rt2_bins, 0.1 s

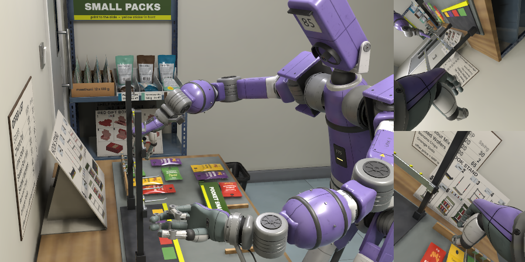R 563 -385 149, 11 -7 -99, 96 -23 12, 12, tips 15 28 124, 15 66 126, 6 43 74, -10 40 66. L 765 267 252, 99 -11 11, 10 99 11, 40, tips 15 -19 125, 24 -74 125, 7 -74 125, -10 -40 66. Base. Camera 1111 1102 757, -43 -85 -31, -89 45 2

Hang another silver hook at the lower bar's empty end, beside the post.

0 131 108 123 130 132 126 224 128 128 128 128 128 128 128 128 128 128 128 128 128 128 128 128 128 128 148 128 128 128 128 128 128 128 128 128 128 128 128 128 128 128
